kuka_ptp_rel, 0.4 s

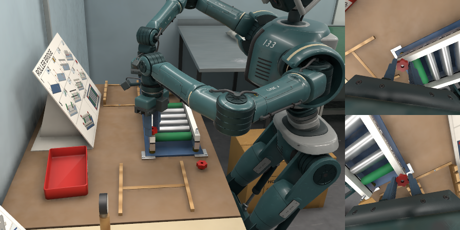R joints 117 29 -125 95 -67 68 160, 483 -147 88, 0 0 -100, 96 -28 0, 31. L joints 85 35 -81 95 -93 97 -161, 485 143 88, 0 0 -100, -64 -77 0, 30. Torso joints 355. Base. Camera 557 1135 647, -12 -88 -45, -99 12 3

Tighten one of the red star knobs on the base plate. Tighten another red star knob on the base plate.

R: PTP_REL {A1 -1.50, A2 0.90, A3 2.25, A4 -0.02, A5 -1.60, A6 1.50, A7 -16.39}
R: GRIP(45.6)
L: PTP_REL {A1 -0.29, A2 -0.03, A3 0.40, A4 0.04, A5 -0.26, A6 0.24, A7 17.35}
L: GRIP(45.1)
